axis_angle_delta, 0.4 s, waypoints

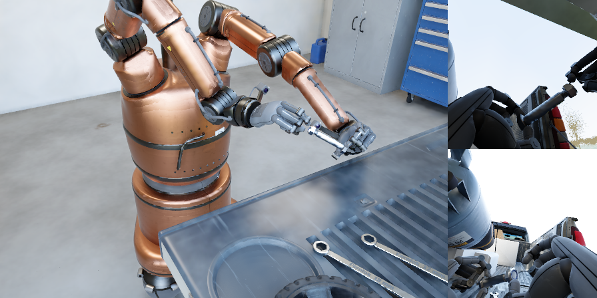R 655 -60 987, 76 51 -40, 61 -37 70, 16, tips 14 19 91, 14 60 91, 5 36 62, -8 34 55. L 718 -25 953, 31 -95 -10, -52 -8 -85, 7, tips 14 -25 90, 15 -52 91, 5 -38 52, -8 -36 47. Camera 1070 -562 1326, -69 50 -52, 59 81 -1

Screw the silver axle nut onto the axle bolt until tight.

right position: 0.9 0.6 -0.5; rotation: 0.14 -0.80 -0.59 0.9; gripper: 0.9; thumb: 0.1 0.5 0.0; index: 0.1 -0.6 0.0; middle: 0.0 0.0 0.0; ring: 0.0 0.0 0.0
left position: 0.0 0.0 0.0; gripper: 0.0; thumb: 0.2 -0.8 -0.3; index: 0.1 0.7 -0.4; middle: 0.0 0.0 0.0; ring: 0.0 0.0 0.0
